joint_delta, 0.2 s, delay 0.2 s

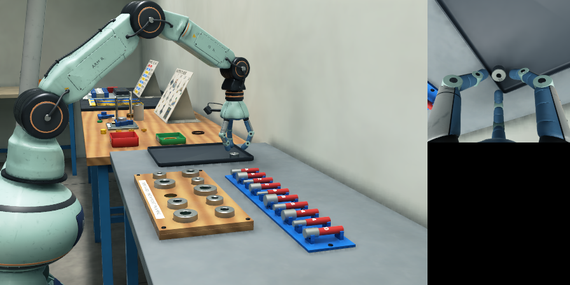R joints -16 35 76 -4 59 -13, 550 162 41, 0 -1 -100, 86 51 0, 44, tips 0 -30 146, 26 15 147, -26 15 146. Torso joints 243. Base. Camera 53 -1337 380, 27 94 -20, 96 -27 0

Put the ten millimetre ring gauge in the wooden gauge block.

R502519511499469499491t500503500i498498500m503499500
